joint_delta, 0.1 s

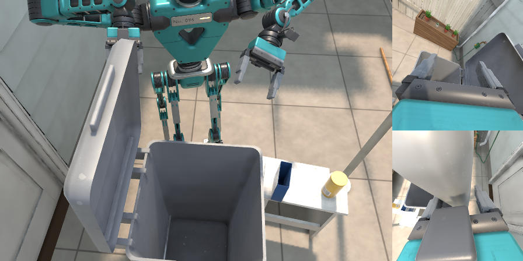R joints 151 67 -105 139 -94 90 -110, 377 -250 1237, 78 -12 -61, -7 -99 11, 79. L joints 143 42 -123 106 79 -28 -99, 563 100 1291, 81 -47 -35, -30 -84 45, 94. Torso joints 216. Camera 1102 -142 1919, -56 8 -82, 17 99 -2

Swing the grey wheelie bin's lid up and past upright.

R495647521498493496424499 L457573488554443494463500
